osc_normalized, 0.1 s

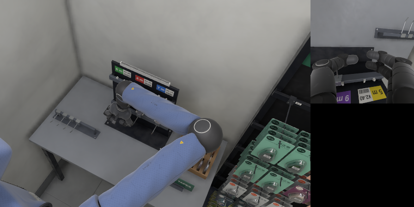R 715 -41 170, 6 20 -98, -2 98 20, 20, tips 0 -22 159, 15 20 160, -15 20 160. Base. Camera 31 -493 1533, 53 20 -82, 45 -89 8

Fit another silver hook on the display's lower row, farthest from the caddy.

[-0.062, 0.134, -0.023, 0.000, 0.000, 0.000, 0.75, 0.000, 0.000, 0.000, 0.000, 0.000, 0.000, 0.000, 0.000, 0.000, 0.000, 0.000, 0.000]
